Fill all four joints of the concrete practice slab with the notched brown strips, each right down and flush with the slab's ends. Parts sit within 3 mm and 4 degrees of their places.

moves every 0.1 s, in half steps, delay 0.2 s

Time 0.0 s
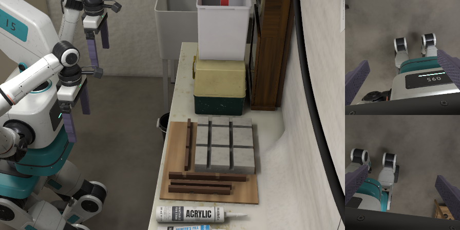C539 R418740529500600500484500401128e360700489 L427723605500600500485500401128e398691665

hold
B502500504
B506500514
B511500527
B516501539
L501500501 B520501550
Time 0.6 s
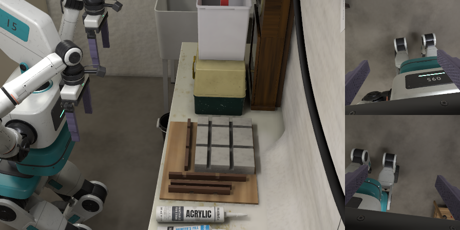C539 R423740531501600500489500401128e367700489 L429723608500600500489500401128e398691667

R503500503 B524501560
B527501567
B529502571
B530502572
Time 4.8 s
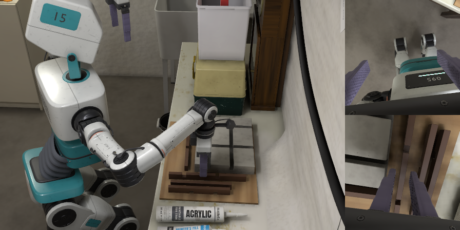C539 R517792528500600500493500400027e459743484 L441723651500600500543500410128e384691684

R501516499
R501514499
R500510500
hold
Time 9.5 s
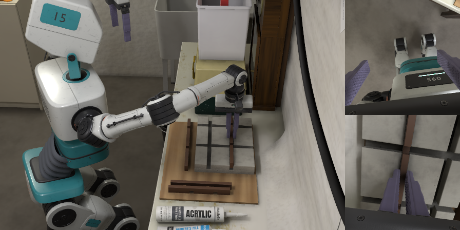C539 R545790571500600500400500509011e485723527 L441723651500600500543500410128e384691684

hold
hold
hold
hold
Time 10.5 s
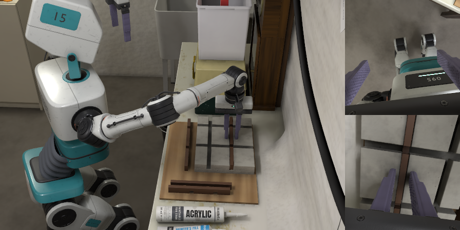C539 R545790571500600500400500509026e485723526 L441723651500600500543500410128e384691684

R453476504
R433478506
R420486507501498501500e470490454
R412496509e470496454
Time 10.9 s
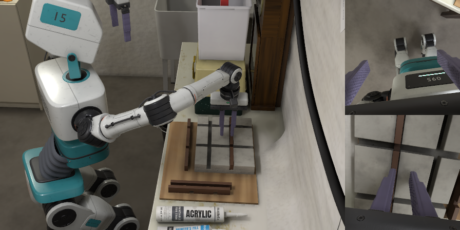C539 R537785572501600500400501509026e480719521 L441723651500600500543500410128e384691684

R409504509e471496459
R413512508e475500463
R420518507500498503500
R436524506
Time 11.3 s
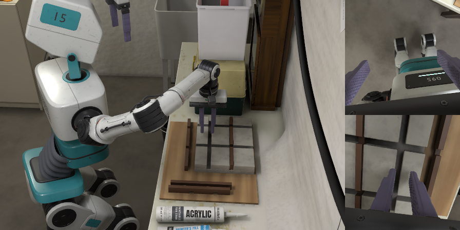C539 R518785574501600500400501508026e473719512 L441723651500600500543500410128e384691684

R454526506
R476522503
R492516500500500500500
hold
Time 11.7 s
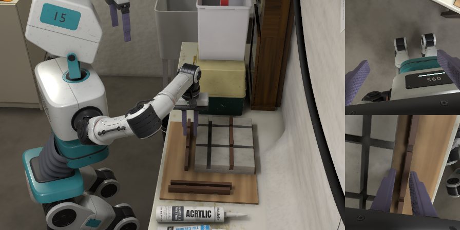C539 R505790575500600500400500507026e471719508 L441723651500600500543500410128e384691684

hold
hold
R500508500
R500516500
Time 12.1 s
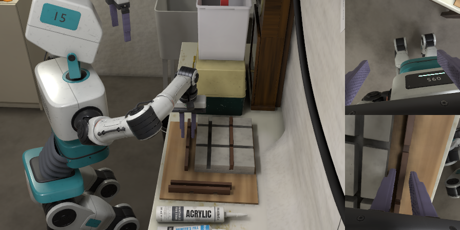C539 R505792575500600500400500507026e471720508 L441723651500600500543500410128e384691684

R500518500
R500516500
R500510500
hold
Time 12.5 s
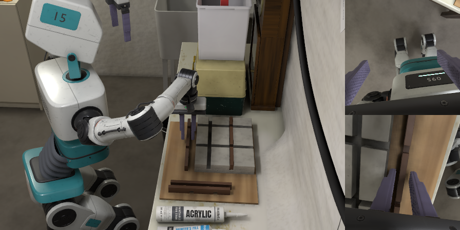C539 R505795575500600500400500507026e472720508 L441723651500600500543500410128e384691684

hold
R500500500500500500474
hold
hold
hold
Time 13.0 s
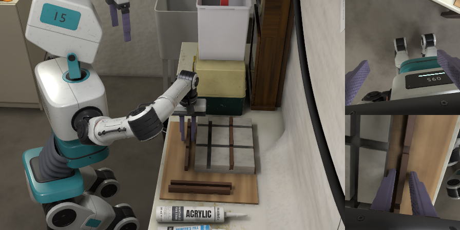C539 R505796575500600500400500507022e472721508 L441723651500600500543500410128e384691684

hold
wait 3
R500486500
R503472500
R507456499
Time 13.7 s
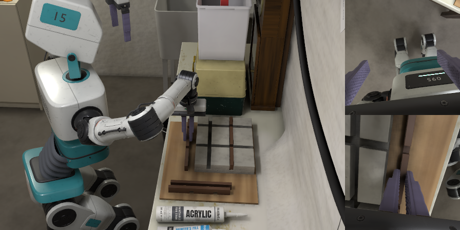C539 R505795575500600500400500507011e472720508 L441723651500600500543500410128e384691684

R513446499
R528446499
R543452497
R551470494500502500500
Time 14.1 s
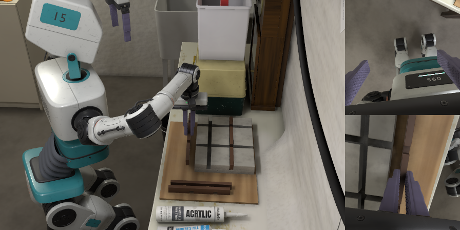C539 R507785575500600500400500507011e470717510 L441723651500600500543500410128e384691684

R557488495
R555502496
R548510494499502499500e520512517
R534512496
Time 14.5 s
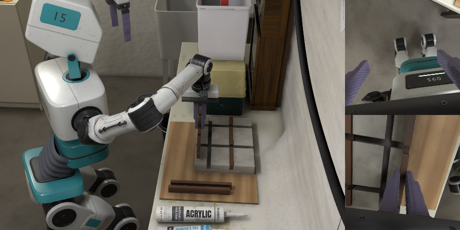C539 R519780574500600500400500508011e474716515 L441723651500600500543500410128e384691684

R520512498
R507510499
R500508500
hold
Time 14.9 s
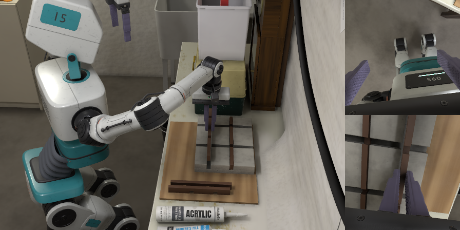C539 R525782573500600499400500508011e476718517 L441723651500600500543500410128e384691684

hold
hold
R500502500
R501508499
R501514499
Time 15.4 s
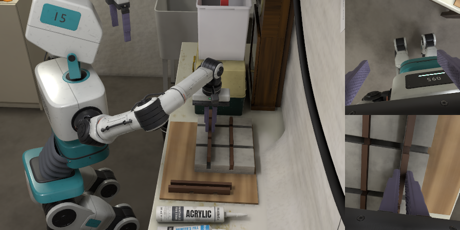C539 R525783573500600500400500508011e476719516 L441723651500600500543500410128e384692684

R500518500
R500520500
R500520500
R500518500
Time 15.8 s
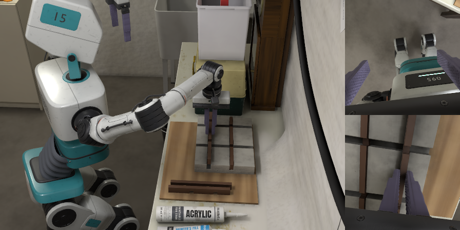C539 R525787573500600500400500509011e477720516 L441723651500600500543500410128e384692684

R500514500
R500508500
R500504500501500501515
hold
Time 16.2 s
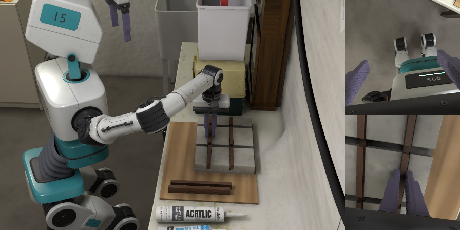C539 R525790573500600500400500509011e477721516 L441723651500600500543500410128e384692684

R500500500
hold
hold
hold
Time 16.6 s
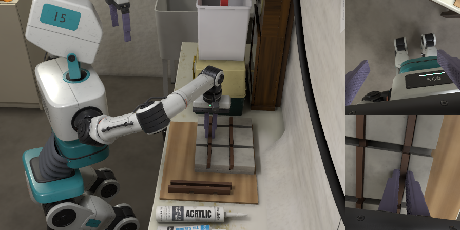C539 R525791573500600500400500509026e477721516 L441723651500600500543500410128e384692684

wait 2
R499492496500502500489
R499484490500508500500
R499478472500522500500
R497474449500536500500
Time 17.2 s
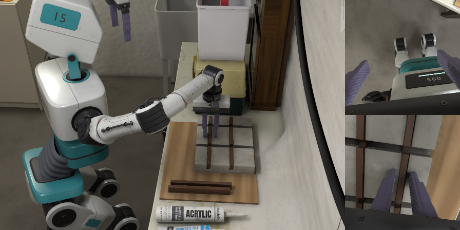C539 R525789572500600500401500511026e477720515 L441723651500600500543500410128e384692684

R496478426499552499500
R494488409499566499500
R493494396500576500500e463528434
R492498389499582501500e463538434
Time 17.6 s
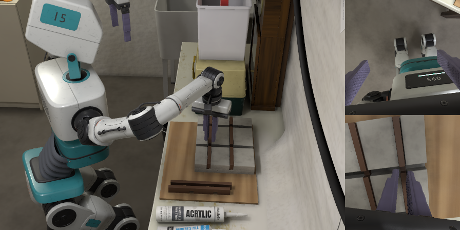C539 R524784557501600500412500548015e470722505 L441723651500600500543500410128e384692684

R492502386499584501500
R492506386497582500500
R492512392497578500500
R493520402499572501500e467538463
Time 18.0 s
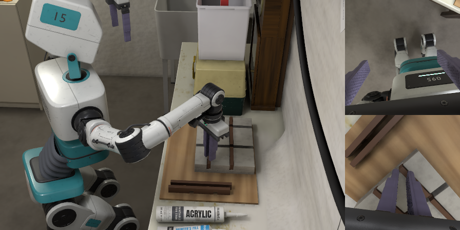C539 R522785532501600501458499591015e461732490 L441723651500600500543500410128e384691684

R495524419499558501500e466512477
R496524439496544501500e470492487
R498520462496526501500e479486495
R500514482497512500500e486488499
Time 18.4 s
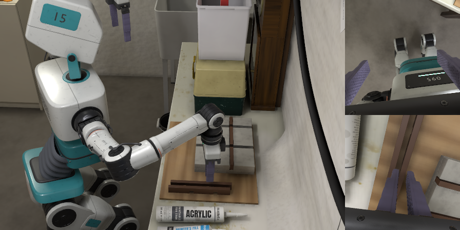C539 R521790514500600501502499600015e454737484 L441723651500600500543500410128e384691684

R499508493e493492501
hold
R500500500500500500500
hold
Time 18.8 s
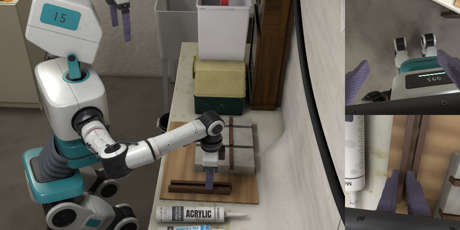C539 R521792512500600500508500600015e452735484 L441723651500600500543500410128e384691684

hold
R500504500
R501508499
R501512499
R501514499
R500512500
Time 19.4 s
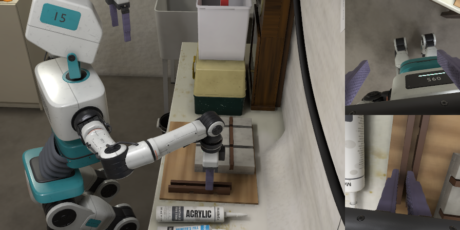C539 R521793512500600500508500600015e452736484 L441723651500600500543500410128e384691684

R500510500
hold
hold
R499510499499500501485
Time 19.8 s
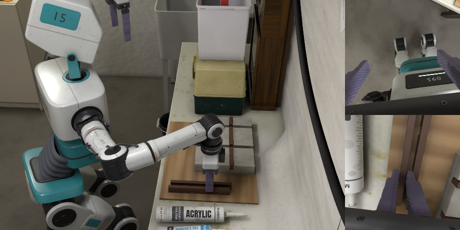C539 R521794512501600500508500600015e452737483 L441723651500600500543500410128e384691684

hold
hold
hold
hold
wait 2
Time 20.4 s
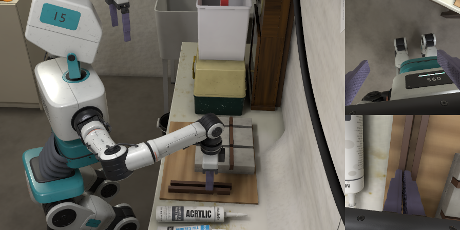C539 R521794512501600500508500600000e452737483 L441723651500600500543500410128e384691684

hold
hold
R497512497
R492510497
R483510496
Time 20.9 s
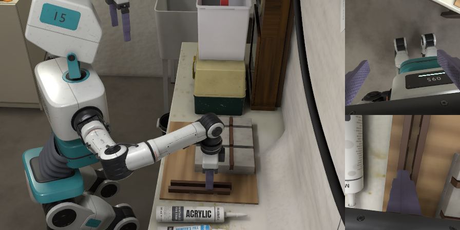C539 R521794512501600500508500600000e452737483 L441723651500600500543500410128e384691684

R475510499
R475506499
R479506500
R484506501
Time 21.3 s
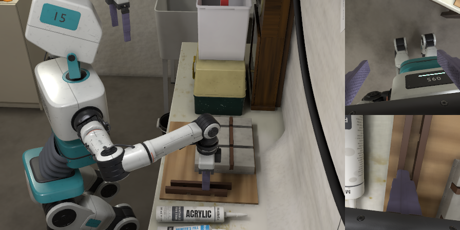C539 R517794512500600500508500600000e448736482 L441723651500600500543500410128e384691684

R489506499
R494502500
R497498500
R499492499
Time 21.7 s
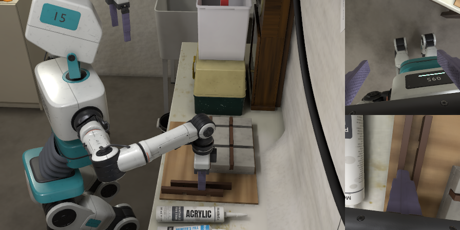C539 R515794512500600500508500600000e446736481 L441723651500600500543500410128e384691684

R503486497500500500520
R504488496
R503492495
hold
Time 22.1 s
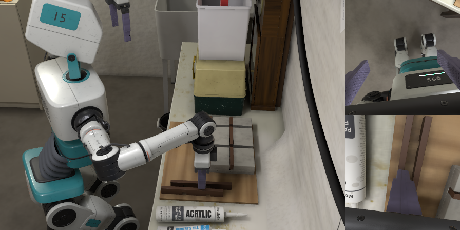C539 R515792511500600500508500600000e447735482 L441723651500600500543500410128e384691684

R501498499
hold
hold
hold
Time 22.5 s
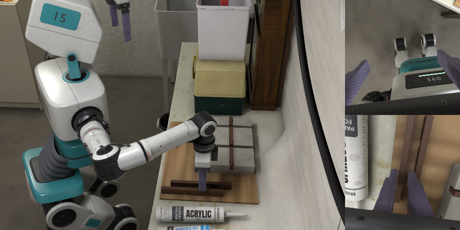C539 R515791511500600500508500600020e447735482 L441723651500600500543500410128e384691684

hold
R500506500
R499510499
R497514497500502500500
R497516500
R500514500
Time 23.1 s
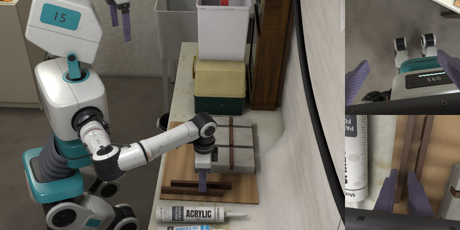C539 R515793510500600500508500600020e446736481 L441723651500600500543500410128e384691684

R500510500
R499506499
hold
hold
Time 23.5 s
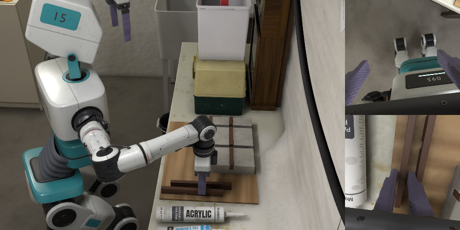C539 R515796510500600500509500600020e446736481 L441723651500600500543500410128e384691684

R500500500500500500480
hold
hold
hold
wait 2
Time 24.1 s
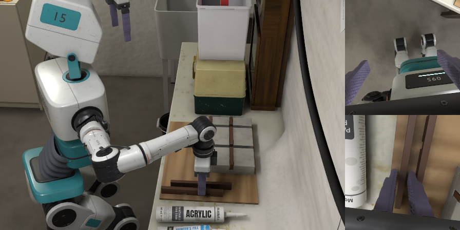C539 R515796510500600500509500600011e446736481 L441723651500600500543500410128e384691684

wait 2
R500486500
R501472501
R501456504500494500500
R501446507500486500500
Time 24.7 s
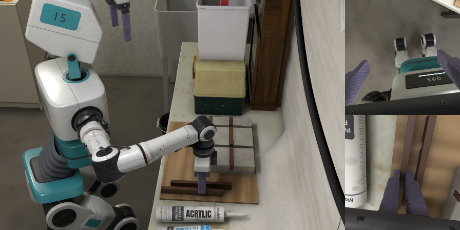C539 R515794510500600500509500600011e446735482 L441723651500600500543500410128e384691684

R504444513500476500500e505468517
R506450522501464501500e509462522
R508468527501452501500e515478516
R510486532501444499500
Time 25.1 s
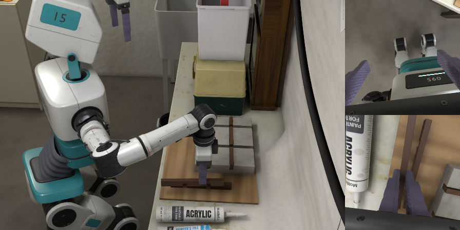C539 R515782512500600499494501600011e448729485 L441723651500600500543500410128e384691684

R512496537501434499500
R513498542500426500500
R514500546500420500500
R513500547501416501500
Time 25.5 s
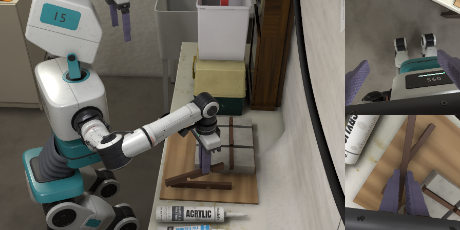C539 R518779520500600500450500586011e453728488 L441723651500600500543500410128e384691684

R514500549501410501500
R516500550501408499500
R515500553501406499500
R515500553501404501500
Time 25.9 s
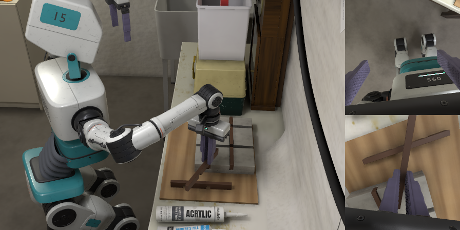C539 R521779531500600499407500536011e459726493 L441723651500600500543500410128e384691684

R514500552501406501500
R514500552501408499500
R514498549501410499500
R514500546500414500500
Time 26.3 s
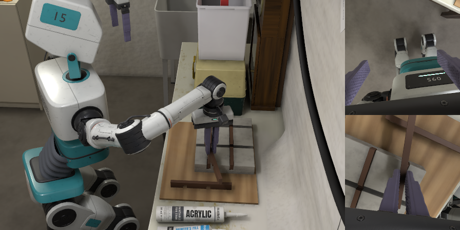C539 R524779543500600500406500465011e465723499 L441723651500600500543500410128e384691684

R515500543500420500500
R513500542500428500500
R509500537500436500500
R508502530500442500500
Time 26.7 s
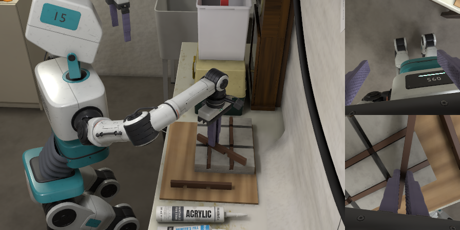C539 R527779553500600500446500416011e471721506 L441723651500600500543500410128e384691684

R509506525501454499500
R506510519501466499500
R504512513500478500500
R501512507500488500500
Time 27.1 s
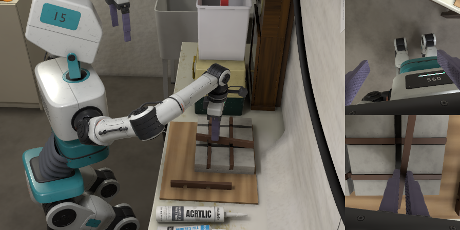C539 R529780559500600500483500401011e474721510 L441723651500600500543500410128e384691684

R500510503500494500500
R500506500
hold
hold
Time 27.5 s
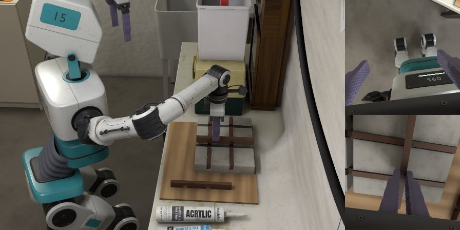C539 R530783561500600500492500400011e475722510 L441723651500600500543500410128e384691684

hold
R500504497
R500510497500502500500
R499516499
R500518500
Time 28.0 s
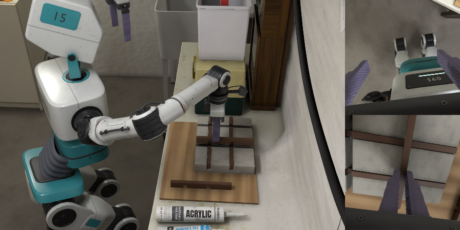C539 R530784560500600500492500400011e475722510 L441723651500600500543500410128e384691684

R501520499e505514493
R500522500
R500520500
R500514500
